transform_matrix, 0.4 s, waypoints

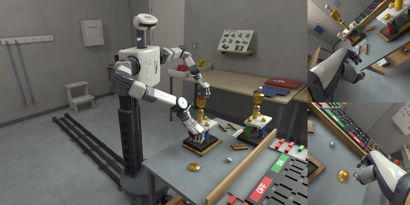R 570 -281 167, -1 0 -100, 99 -12 -1, 9, tips 16 30 123, 16 63 124, 6 44 73, -10 40 65, -22 39 59. L 402 300 203, 0 0 -100, -97 26 0, 35, tips 15 -22 124, 24 -72 125, 6 -72 126, -10 -40 66, -21 -39 60. Base. Camera 870 -1145 775, -50 78 -38, 85 53 -3
right matrix: 0.121 0.993 -0.007 0.570 0.993 -0.121 0.002 -0.281 0.001 -0.007 -1.000 0.167; gripper: 0.009; thumb: 0.016 0.030 0.123; index: 0.016 0.063 0.124; middle: 0.006 0.044 0.073; ring: -0.010 0.040 0.065; little: -0.022 0.039 0.059
left matrix: -0.262 -0.965 0.004 0.402 -0.965 0.262 0.000 0.300 -0.001 -0.004 -1.000 0.203; gripper: 0.035; thumb: 0.015 -0.022 0.124; index: 0.024 -0.072 0.125; middle: 0.006 -0.072 0.126; ring: -0.010 -0.040 0.066; little: -0.021 -0.039 0.060
base: 0.000 0.000 0.000

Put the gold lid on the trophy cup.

right matrix: 0.112 0.994 0.002 0.572 0.994 -0.112 0.002 -0.285 0.002 0.001 -1.000 0.069; gripper: 0.017; thumb: 0.015 0.024 0.124; index: 0.015 0.069 0.125; middle: 0.006 0.044 0.075; ring: -0.010 0.040 0.066; little: -0.021 0.039 0.060
left matrix: -0.262 -0.965 0.003 0.402 -0.965 0.262 0.000 0.300 0.000 -0.003 -1.000 0.202; thumb: 0.015 -0.021 0.124; middle: 0.006 -0.072 0.125
